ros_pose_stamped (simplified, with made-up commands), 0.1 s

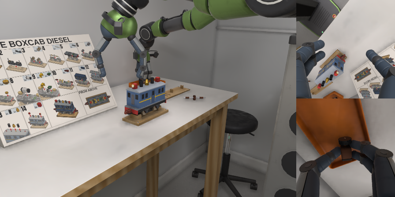R 611 -255 41, -7 2 -100, -94 32 7, 15, tips 0 -15 145, 12 16 146, -12 16 147. L 304 210 202, -2 -2 -100, 79 61 -3, 79, tips 0 49 145, 12 -47 147, -12 -47 146. Base. Camera -166 697 351, 58 -75 -31, -79 -62 2
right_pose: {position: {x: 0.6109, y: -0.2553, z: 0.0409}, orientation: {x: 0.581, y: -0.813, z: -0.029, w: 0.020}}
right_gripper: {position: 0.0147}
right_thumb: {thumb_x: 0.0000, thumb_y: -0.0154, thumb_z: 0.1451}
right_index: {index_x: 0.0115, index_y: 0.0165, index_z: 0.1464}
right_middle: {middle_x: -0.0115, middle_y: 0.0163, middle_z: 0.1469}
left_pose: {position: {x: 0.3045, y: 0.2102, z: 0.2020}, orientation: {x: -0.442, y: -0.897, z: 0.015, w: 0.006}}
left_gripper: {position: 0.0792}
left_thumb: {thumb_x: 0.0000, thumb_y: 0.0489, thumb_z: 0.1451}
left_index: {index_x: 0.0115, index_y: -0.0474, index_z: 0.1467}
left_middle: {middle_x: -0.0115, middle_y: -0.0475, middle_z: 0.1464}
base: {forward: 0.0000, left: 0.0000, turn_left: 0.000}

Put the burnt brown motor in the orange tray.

right_pose: {position: {x: 0.6114, y: -0.2545, z: 0.0287}, orientation: {x: 0.581, y: -0.813, z: -0.028, w: 0.019}}
right_gripper: {position: 0.0001}
right_thumb: {thumb_x: 0.0000, thumb_y: -0.0023, thumb_z: 0.1399}
right_index: {index_x: 0.0115, index_y: 0.0070, index_z: 0.1428}
right_middle: {middle_x: -0.0115, middle_y: 0.0052, middle_z: 0.1429}
left_pose: {position: {x: 0.3040, y: 0.2101, z: 0.2021}, orientation: {x: -0.442, y: -0.897, z: 0.014, w: 0.005}}
left_gripper: {position: 0.0797}
left_thumb: {thumb_x: 0.0000, thumb_y: 0.0493, thumb_z: 0.1452}
left_index: {index_x: 0.0115, index_y: -0.0484, index_z: 0.1466}
left_middle: {middle_x: -0.0115, middle_y: -0.0484, middle_z: 0.1464}
